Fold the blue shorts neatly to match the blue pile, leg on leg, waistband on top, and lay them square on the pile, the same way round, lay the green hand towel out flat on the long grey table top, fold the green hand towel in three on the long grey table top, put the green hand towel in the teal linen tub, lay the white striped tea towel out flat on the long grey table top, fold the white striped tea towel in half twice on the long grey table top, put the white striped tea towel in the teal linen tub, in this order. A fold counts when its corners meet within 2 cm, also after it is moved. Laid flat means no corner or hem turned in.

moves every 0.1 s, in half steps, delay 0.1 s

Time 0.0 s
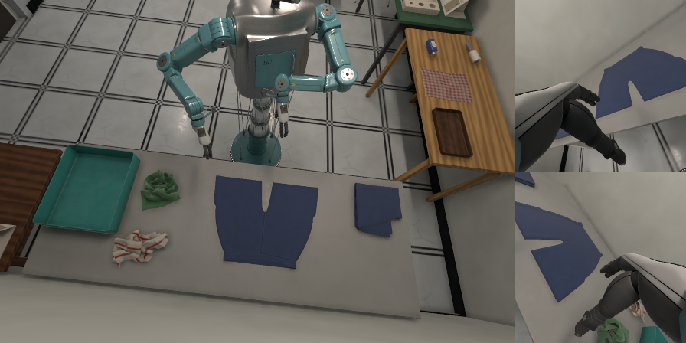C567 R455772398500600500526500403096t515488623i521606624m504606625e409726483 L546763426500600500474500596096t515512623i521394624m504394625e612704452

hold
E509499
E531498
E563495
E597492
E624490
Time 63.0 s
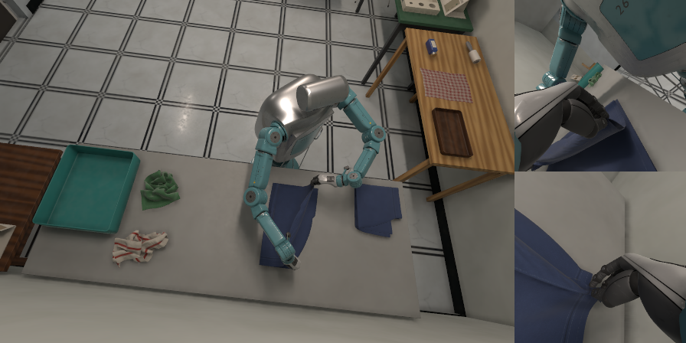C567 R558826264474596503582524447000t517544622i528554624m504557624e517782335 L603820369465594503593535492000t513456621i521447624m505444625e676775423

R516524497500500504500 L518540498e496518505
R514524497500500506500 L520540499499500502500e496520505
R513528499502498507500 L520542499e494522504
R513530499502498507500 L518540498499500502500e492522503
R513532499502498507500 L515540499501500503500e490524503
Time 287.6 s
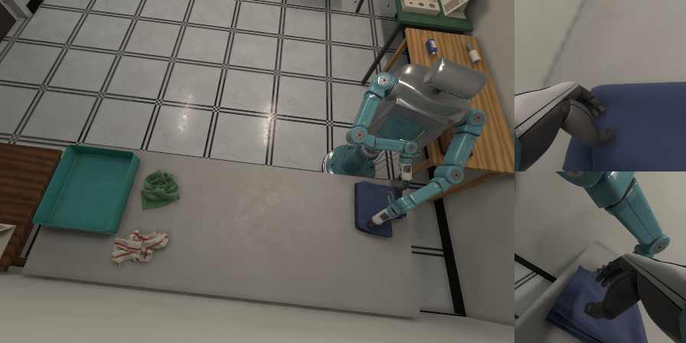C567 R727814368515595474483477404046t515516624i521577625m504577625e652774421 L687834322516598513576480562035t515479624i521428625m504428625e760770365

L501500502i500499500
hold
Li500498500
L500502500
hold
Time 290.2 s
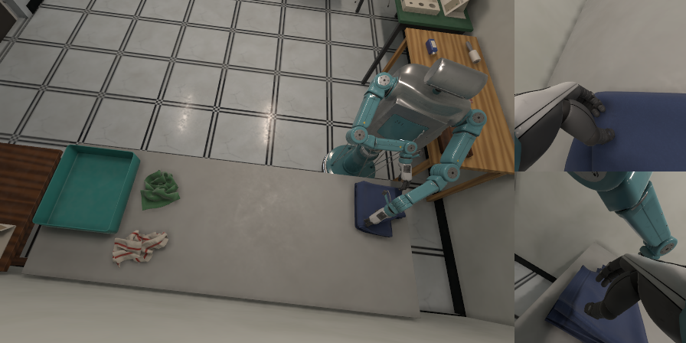C567 R727815368515595474483477404046t515516624i521577625m504577625e652775421 L682832322516598513576480562037t515479624i521426626m504427626e755768367

L540462491500512513500
L555470489499518521500t500503500i500499500m500498499
L565478488498520523500
L567482487498522523500t500502500i500499500m500498500
L565488488496522524500t500502500i500499500
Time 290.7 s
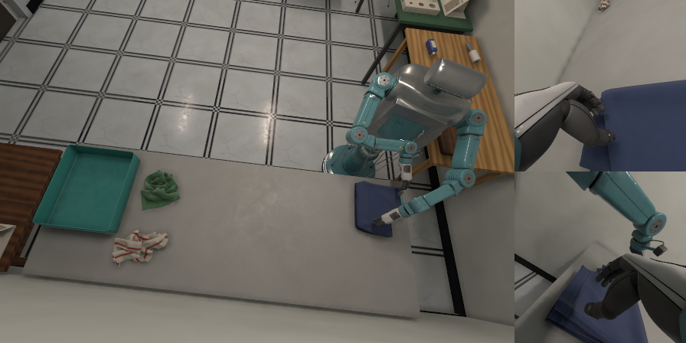C567 R727814368515595474483477404046t515516624i521577625m504577625e652774421 L693823320504599510585492552041t515481624i521425626m504425625e776770360

L562492490496522524500t500503500i500498500m500498500
L559498493496522524500m500498500
L557500494496520524500i500498500m500498500
L555502495496520524500
L551502495496522524500t501502500i500498500m500498500e548514516
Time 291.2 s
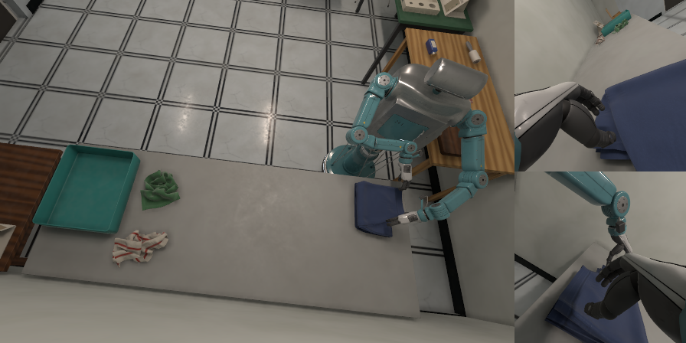C567 R727814368515595474483477404046t515516624i521577625m504577625e652774421 L707821318486599508593511536046t515484624i521423626m504423625e797775362

L549502496494522523500
L548502494492520524500t500502500i500498500m500498500
L547504497492520524500
L547504495491520522500t500502500i500498500m500498500
L543506497489520523500m500499500
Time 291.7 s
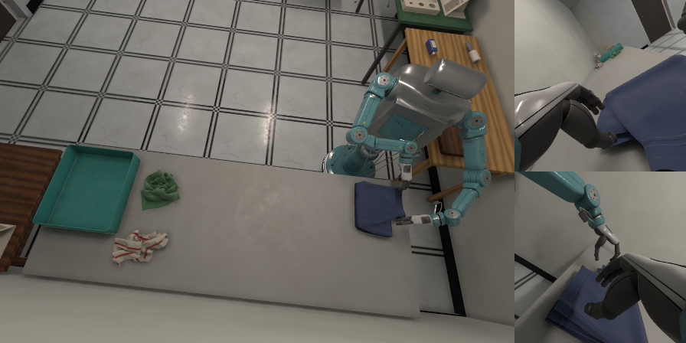C567 R727814368515595474483477404046t515516624i521577625m504577625e652774421 L720821316463593507592535516051t515486624i521420625m504420625e808780366

L540506496489520523500m500499500
L534506497489518523500t500501500
L530504497490516521500
L522506500492512515500
L517504498495508512500
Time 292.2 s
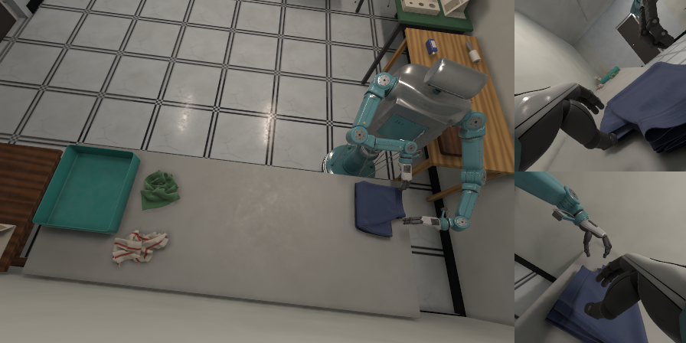C567 R727815368515595474483477404046t515516624i521577625m504577625e652774421 L730822315446584506584555497054t515488624i521419625m504419625e808785369

L508502498496506506500
L502500499
L500500500
hold
hold
hold
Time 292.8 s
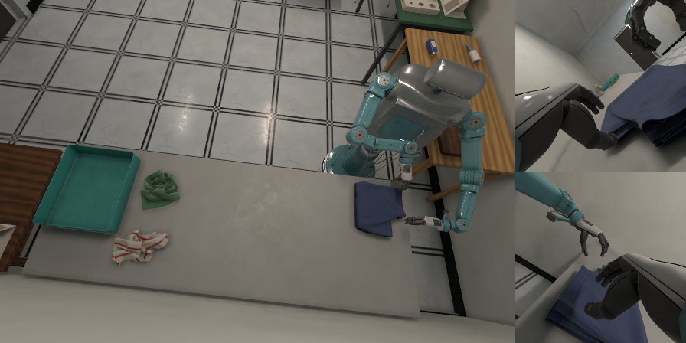C567 R727814368515595474483477404046t515516624i521577625m504577625e652774421 L732822315442581506580559491054t515488624i521419625m504419625e807785369

L499500507
L497500517500498500500
L495500525
L494500532
L489500537
L487502538
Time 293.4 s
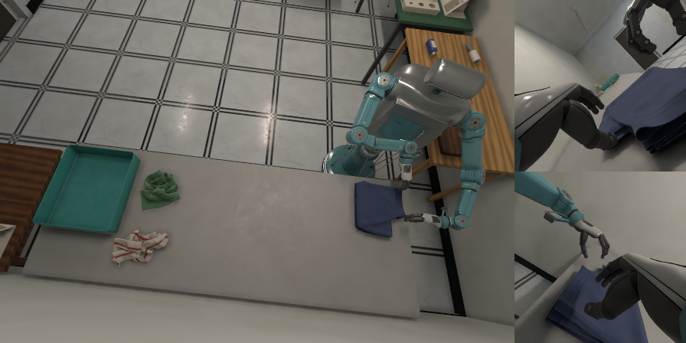C567 R727814368515595474483477404046t515516624i521577625m504577625e652774421 L731822320442581506581559492054t515488624i521419625m504419625e812787373

L485506532502500499500e519504511
L482510527
L485510519
L488512512
L494508505
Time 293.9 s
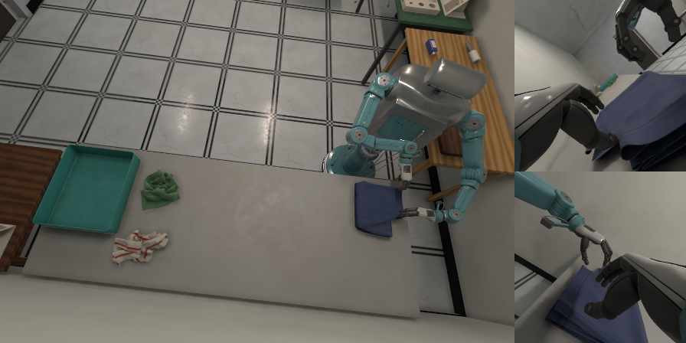C567 R727815368515595474483477404046t515516624i521577625m504577625e652775421 L728824327442581506581558493054t515488624i521419625m504419625e816789376

hold
L500500500
hold
hold
L500504500
L499510498
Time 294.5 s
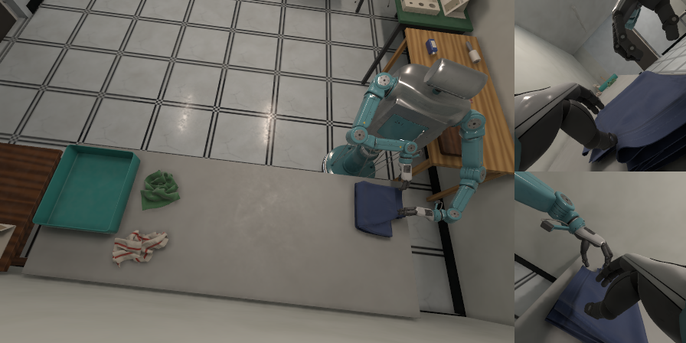C567 R727814368515595474483477404046t515516624i521577625m504577625e652775421 L726825328442581506581558492054t515488624i521419625m504419625e815790376

L499512498
L500510500498500501500
L500510500
L500512500
L500512500
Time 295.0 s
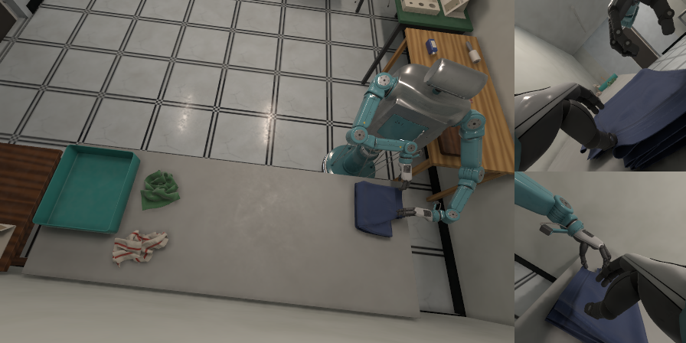C567 R727814368515595474483477404046t515516624i521577625m504577625e652775421 L726828328442581506581559492054t515488624i521419625m504419625e814791376

L500512500
L502512499
L502512499
L499512498
L499512498
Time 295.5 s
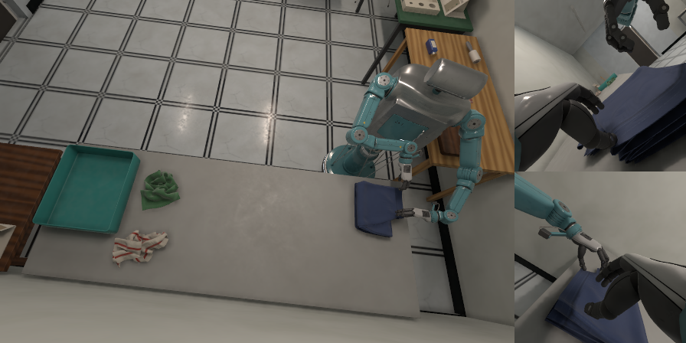C567 R727814368515595474483477404046t515516624i521577625m504577625e652775421 L727831328442581506581559492054t515487624i521419625m504419625e813792377

L499512498
L500512500
L498512501t499503500
L499500498t499504500
L498500501t499505501
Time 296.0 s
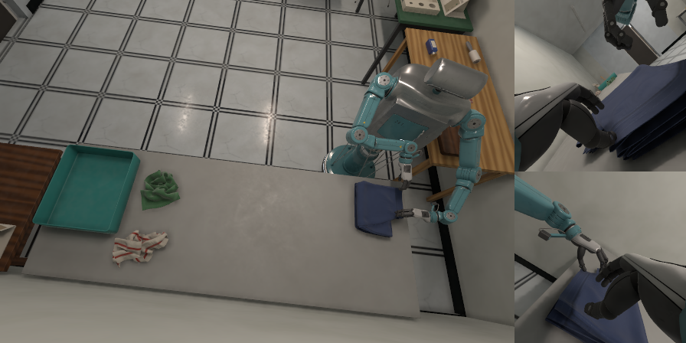C567 R727814369515595474483477404046t515516624i521577625m504577625e652775421 L727832328442581506581558492051t516485624i521419625m504419625e812792377

Lt498506501
hold
hold
Lt499505500
hold
hold
Lt499506499
hold
L500504500
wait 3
L502496499
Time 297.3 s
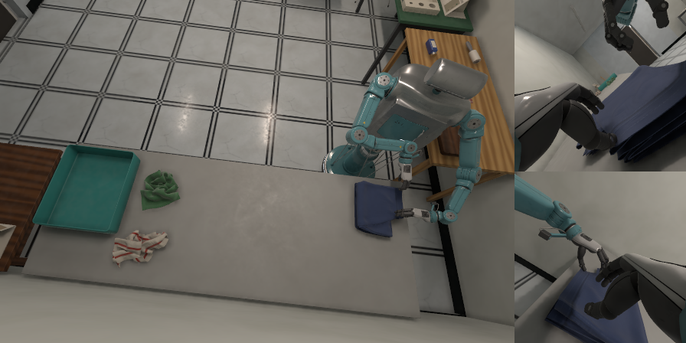C567 R727814368515595474483477404046t515516624i521577625m504577625e652775421 L726831328442581506581559492054t515488624i521419625m504419625e812792377

L500486500
L502474499t499505501
L501466497
L507466488t500498500
L514470475t501495500
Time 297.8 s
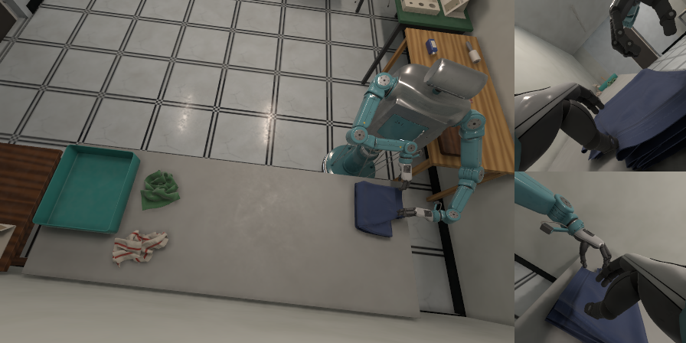C567 R727814368515595474483477404046t515516624i521577625m504577625e652775421 L726827328442581506581558492059t514493625i521419625m504419625e814791376

L521478465501500502500
L522488463
L520494463
L517496467
L516498474
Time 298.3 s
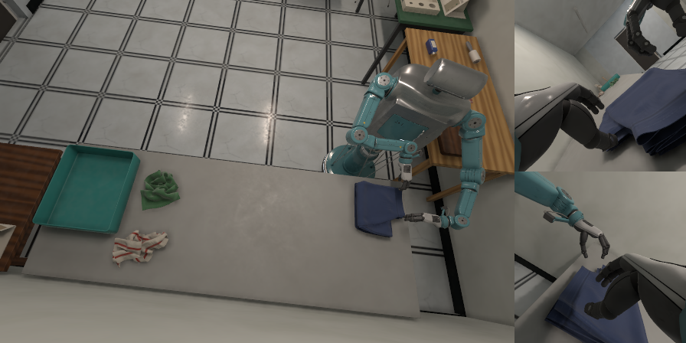C567 R727814368515595474483477404046t515516624i521577625m504577625e652775421 L732822318441581506580559492055t515489625i521419625m504419625e811788372

L513498480
hold
hold
L500502500
hold
L500500500
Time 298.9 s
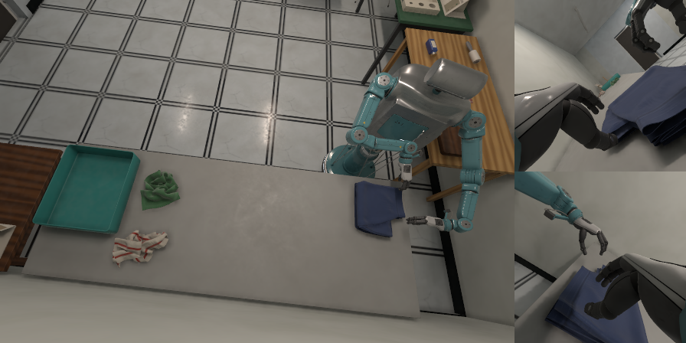C567 R727814368515595474483477404046t515516624i521577625m504577625e652775421 L734821315441581506580559492055t515489625i521419625m504419625e809786370

R500492500e505520515 L499492498e495496503
R500476500e511534532 L502478499e484490508
R500462500e517528543 L500462500e477478512
R499452503498500501500e521516543 L499450503e477470512
R500448500e524508539 L498446501e480464510
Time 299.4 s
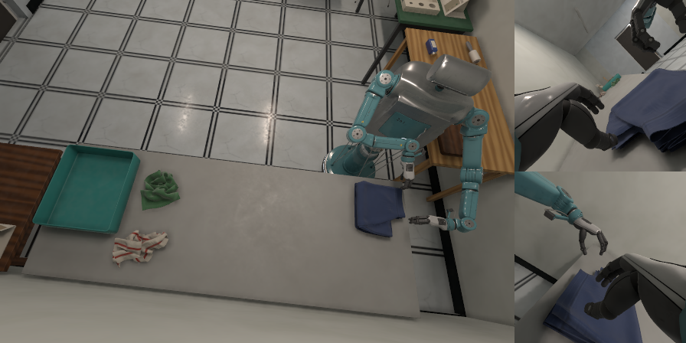C567 R727808368515595474483477404046t515516624i521577625m504577625e654779427 L734815315441581506580559492055t515489625i521419625m504419625e806784372

R500450500e525498532 L500450500e484462508
R500456500e520490528 L502456499e485460505
R500462500e519484524 L500462500e485460505
R500464500e519482524 L500462500e487458504
R500460500e521482525 L498460501e487458504
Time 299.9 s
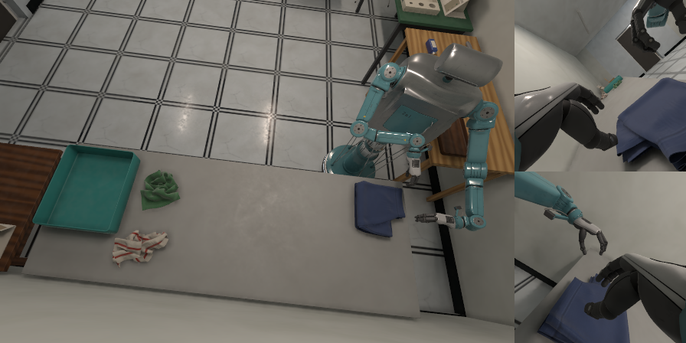C567 R727797368515595474483476404046t515516624i521577625m504577625e660778435 L734804315441581506580559492055t515489625i521419625m504419625e802774373

R500458500e524482526 L500458500e486456503
R500458500e527482527 L500458500e484456503
R500462500e529484528 L500462500e484456503
R500466500e533488531 L500466500e483456502
R500476500e535492534 L499476498e480456501
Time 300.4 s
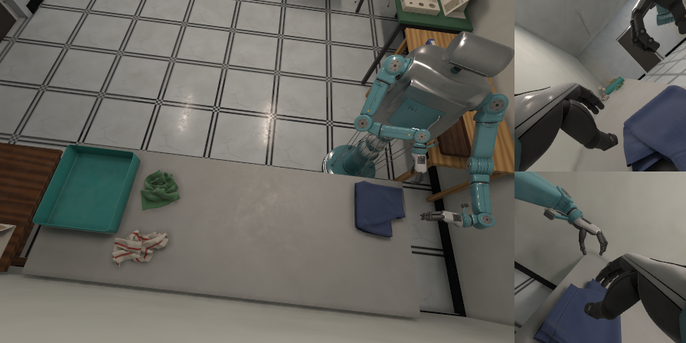C567 R727786368515595474483476404046t515516624i521577625m504577625e666773442 L734793315441581506580559492055t515489625i521419625m504419625e798762374

Re532504529 Le485476501
R500500500500500500500
R500502500
hold
hold
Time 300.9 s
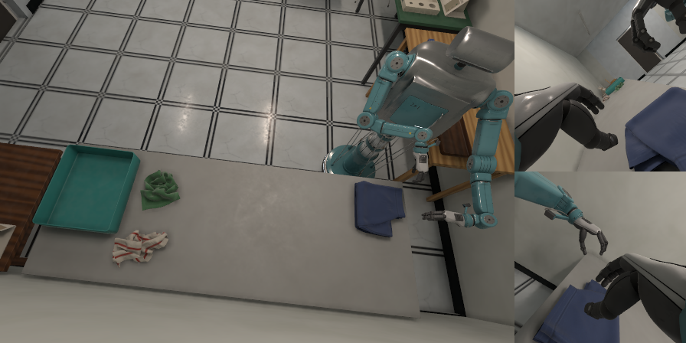C567 R727783368515595474484477404046t515516624i521577625m504577625e672774447 L734790315441581506580559492055t515489625i521419625m504419625e795757374

R487498504503502501500 L501498502502496495500
R471500510 L499498503505492491500
R458500514504502503500 L499498503507488488500
R449502519506502504500 L498496505507484483500
R441502520506502504500 L498496510508482480500
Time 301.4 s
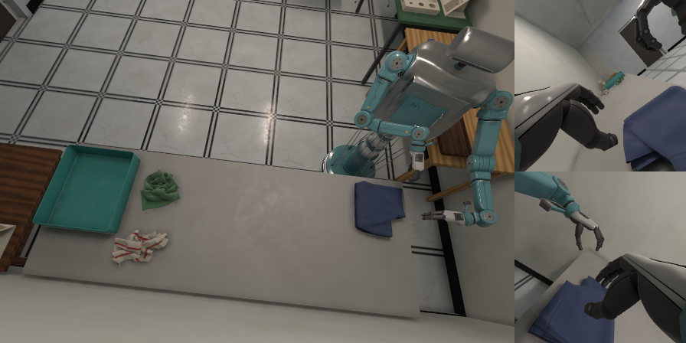C567 R722783370514596476483478404046t515516624i521577625m504577625e668774449 L734790315446584505584554498055t515489625i521419625m504419625e797759376

R435504523507502505500 L498496514510478479500
R434504524507504505500 L498496519510476479500
R436504525509504505500 L500496522510476479500
R438504524509504505500 L499498525509476482500
R438506524507504505500e456492524 L499498525509476482500
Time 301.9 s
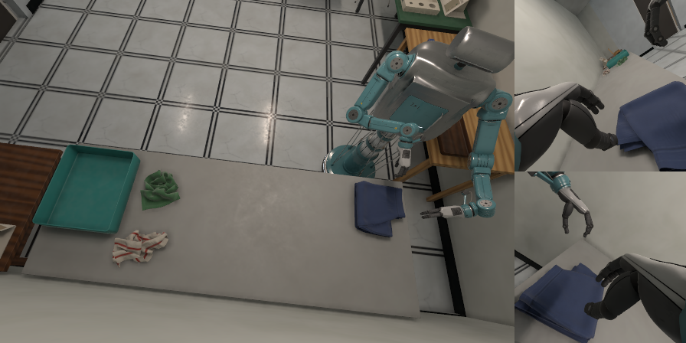C567 R703784377509598482481484403046t515516624i521577625m504577625e658774455 L734789320463593503591535522055t515489625i521419625m504419625e804764382

R443506524506502504500 L498498528507474483500
R443506524508502503500t500499500m500501500 L500498531506474481500i500499500m500499500
R445506525509502505500 L497500539506474481500
R447506524509504505500t500498500i500502500m500502500 L494500546505472484500
R449508523508504503500 L491502558504472485500
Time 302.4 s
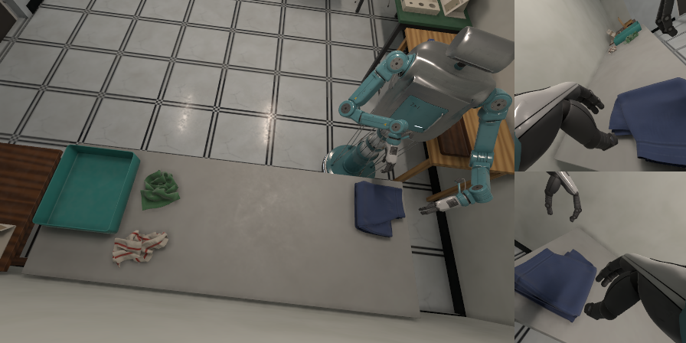C567 R690786383505599488479490403047t515516624i521577625m504578625e647772462 L734789327477597502589520542055t515488625i521418625m504418625e810768387

R450508525508502503500t500497500i500503500m500502500 L489502568504472485500t500501500i500499500m500499500
R454508525506502504500m500502500 L485502574504472485500
R458510523506502504500i500502500m500502500 L484502577505474487500t500502500i500498500m500498500
R461510519506502504500t501498500i500502500m500502500 L484502577503476487500e478528533
R463510520506502504500t501498500i500502500m500502500 L484502577501476488500
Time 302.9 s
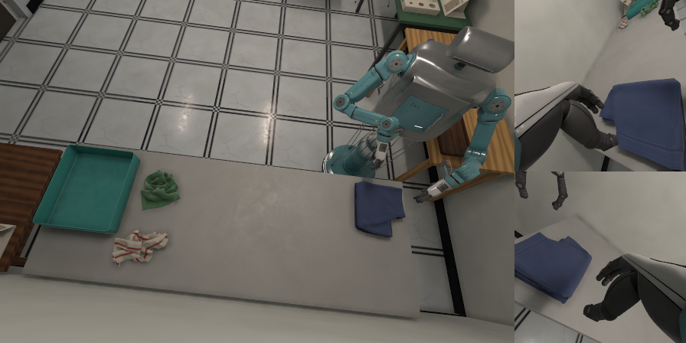C567 R676789391502600495477496403053t515513624i522581625m504581625e640770470 L732790347492600501575506565058t515490625i522417625m504417625e810773395

R469508518505502502500t500497500i500502500m500502500 L486502571500478491500
R474506515505502502500m500502500 L487502564500482491500
R481506512505502502500i500502500m500502500 L490502552501486493500
R487504509t500499500 L492500538500490496500
R491502504 L496500520501494497500
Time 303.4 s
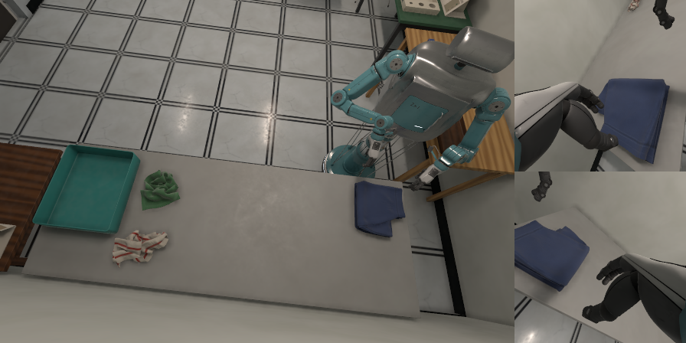C567 R669790395500600500475500403059t515510624i522584625m504584625e636768475 L729790363499600500563501577059t515490625i522416625m504416625e804779403

hold
R500502500 L500500500
hold
hold
hold
B500499500
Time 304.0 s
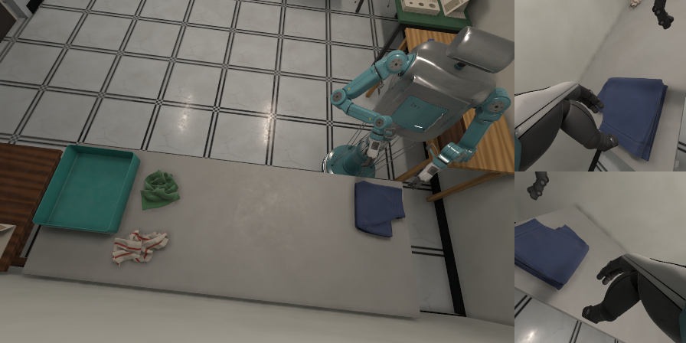C567 R668791395500600500475500403060t515510624i522584625m504584625e635768476 L728790365500600500562500578059t515490625i522416625m504416625e803780404

B501497501
B501494501
B502490502
B503486502
B504482503
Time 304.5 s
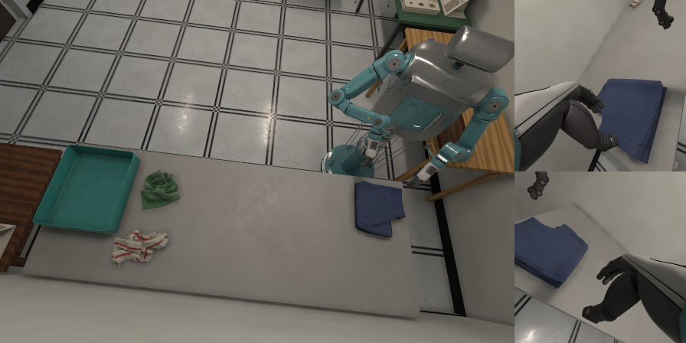C567 R666791396500600500475500403060t515510624i522584625m504584625e633768476 L726790366500600500562500579059t515490625i522416625m504416625e801780405

B505479503
B505475504
B506472504
B507469505
B508466505
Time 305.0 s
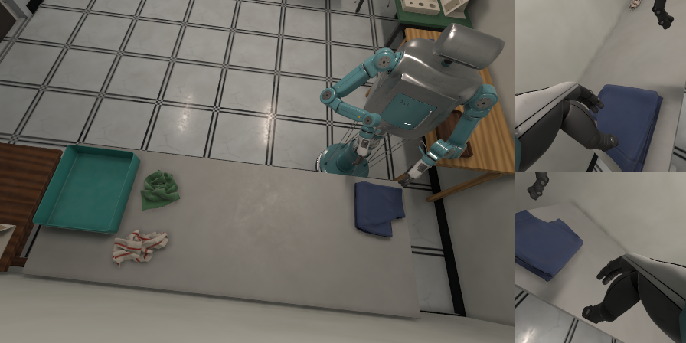C567 R653791398500600500477500403060t515510624i522584625m504584625e621768478 L714790369500600500561500580059t515490625i522416625m504416625e789780408

B508463506
B508460506
B509457507
B510454507
B511451508
